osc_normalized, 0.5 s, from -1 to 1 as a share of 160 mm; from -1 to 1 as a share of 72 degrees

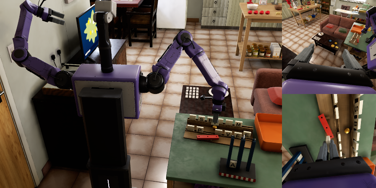R 147 -593 158, 1 0 -100, 99 -17 1, 10. L 480 378 652, 37 -82 -43, -93 -34 -13, 94. Base. Camera -1214 -348 1148, 85 12 -52, 12 -99 -3

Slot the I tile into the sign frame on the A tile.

[-0.549, -0.184, 0.422, -0.002, 0.002, 0.000, 0.99, 0.000, 0.000, 0.000, 0.000, 0.000, 0.000, -1.00, 0.000, 0.000, 0.000]
